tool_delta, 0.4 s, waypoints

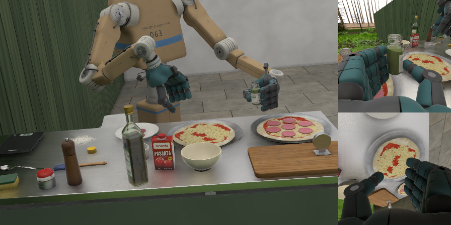R -27 563 1691, 38 92 9, 42 -26 87, 58, tips 0 -44 181, 43 40 184, 14 40 184, -14 40 184, -43 40 184. L 331 614 1778, -49 5 -87, -87 2 49, 35, tips 0 33 179, 43 -28 183, 14 -28 183, -14 -28 183, -43 -28 183. Camera 741, -3 34 94, 100 10 0

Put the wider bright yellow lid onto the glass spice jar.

R600422480504515479500t500501500i500500500m500501500r500500500l500500500 L500500500500500500485t500474490i500512496m500512496r500512496l500512496
